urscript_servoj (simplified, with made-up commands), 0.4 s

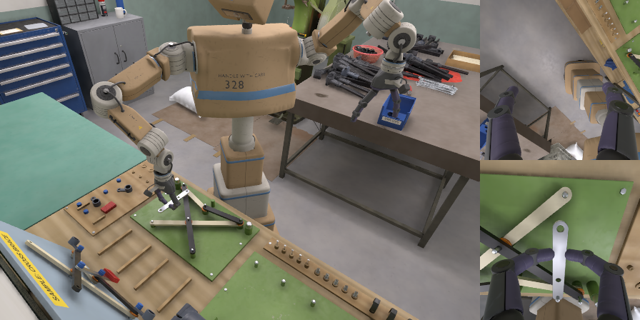R joints 75 55 -109 104 -61 -16 -82, 312 -366 51, 0 0 -100, -78 -62 0, 14, tips 0 -16 130, 0 14 131. L joints 142 14 -146 71 -75 58 -141, 446 308 446, 0 0 -100, 0 -100 0, 126, tips 0 75 146, 0 -74 147. Torso joints 608. Base. Camera 1147 -311 900, -76 20 -61, 24 97 3
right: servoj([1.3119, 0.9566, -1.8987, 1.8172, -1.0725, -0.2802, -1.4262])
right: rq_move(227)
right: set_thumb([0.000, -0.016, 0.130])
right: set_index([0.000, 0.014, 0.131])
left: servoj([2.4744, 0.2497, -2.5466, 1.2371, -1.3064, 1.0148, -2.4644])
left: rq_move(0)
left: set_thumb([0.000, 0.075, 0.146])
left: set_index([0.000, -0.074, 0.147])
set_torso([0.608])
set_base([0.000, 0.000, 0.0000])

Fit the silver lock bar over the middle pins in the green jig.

right: servoj([1.3431, 0.6747, -1.8649, 1.6958, -1.1524, -0.2372, -1.2448])
right: rq_move(255)
right: set_thumb([0.000, 0.008, 0.112])
right: set_index([0.000, -0.020, 0.102])
left: servoj([2.4776, 0.2475, -2.5487, 1.2357, -1.3085, 1.0194, -2.4671])
set_torso([0.606])
set_base([0.000, 0.000, -0.0002])
